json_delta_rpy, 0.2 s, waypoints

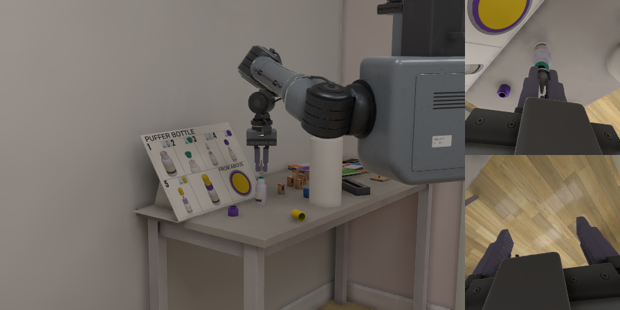R 483 -437 360, 0 0 -100, 0 -100 0, 94. L 637 148 123, 0 0 -100, -40 -92 0, 15. Base. Camera -1174 918 510, 92 -34 -17, -35 -94 0

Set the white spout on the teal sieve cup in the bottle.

{"right": {"position": {"x": -0.1, "y": -0.1, "z": 0.0}}, "left": {"position": {"x": 0.3, "y": 1.0, "z": -8.0}, "rotation": {"roll": 0.3, "pitch": 0.1, "yaw": -0.3}, "grip": 0.13}, "base": {"forward": 0.0, "left": -0.1, "turn_left": 0.0}}
